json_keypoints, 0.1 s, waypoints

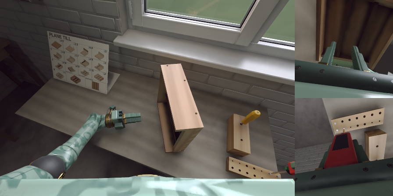R 176 -529 191, 0 -1 -100, 32 95 0, 42. L 412 43 102, 12 -99 1, -1 1 100, 38. Base. Head 0 55. Camera 108 -1 703, 57 0 -82, 0 -100 0
{"right": {"points": [175.9, -528.1, 311.4, 166.4, -558.2, 191.5, 186.4, -499.7, 191.2]}, "left": {"points": [397.9, 162.4, 101.1, 411.6, 43.4, 131.3, 412.0, 43.0, 72.9]}, "base": [0.0, 0.0, 0.000], "head": [0.000, 0.960]}

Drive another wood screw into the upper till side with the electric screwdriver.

{"right": {"points": [177.7, -529.1, 305.4, 167.7, -553.6, 185.5, 185.0, -504.6, 185.3]}, "left": {"points": [398.6, 162.9, 101.6, 411.9, 43.8, 131.3, 412.0, 43.6, 72.9]}, "base": [0.0, 0.8, 0.000], "head": [-0.016, 0.966]}
